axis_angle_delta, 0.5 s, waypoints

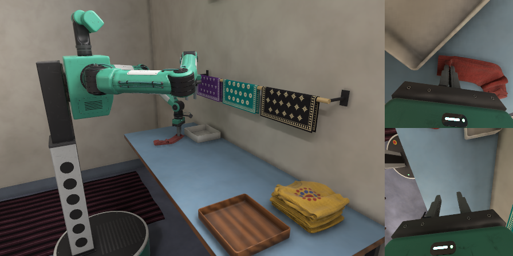R 544 -228 364, 1 1 -100, 100 1 1, 40. L 624 141 22, -1 0 -100, -80 -60 1, 3. Base. Camera -67 -1464 637, 42 85 -31, 89 -45 -3

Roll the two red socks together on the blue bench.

right position: 0.0 0.0 0.0
left position: -0.3 -0.2 3.7; rotation: -0.85 0.00 0.52 0.1; gripper: 0.0
base: 0.0 0.1 0.0
